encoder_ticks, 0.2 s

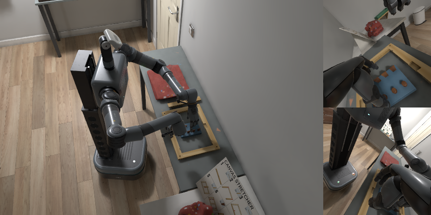R joints 81 94 -84 117 139 -69 -82, 437 -251 194, -1 0 -100, -32 95 1, 48, tips 16 15 123, 26 79 125, 6 79 125, -16 80 121. L joints 53 21 -54 85 62 -61 -10, 579 -102 82, -1 -1 -100, -32 95 0, 63, tips 17 7 123, 28 -100 125, 6 -44 75, -13 -41 67. Torso joints 662. Base. Camera 429 -1116 1575, -3 61 -79, 100 7 2
2972,3122,1091,3378,3624,1265,1113,48,16,15,123,26,79,125,6,79,125,-16,80,121,2647,2292,1432,3020,2755,1359,1930,63,17,7,123,28,-100,125,6,-44,75,-13,-41,67,662,0,0,2048

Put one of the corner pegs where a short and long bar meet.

2972,3122,1091,3378,3624,1265,1113,48,16,15,123,27,79,125,6,79,125,-16,80,121,2643,2314,1443,3021,2766,1356,1907,45,17,-7,124,27,-90,125,6,-44,75,-13,-41,67,662,0,0,2048
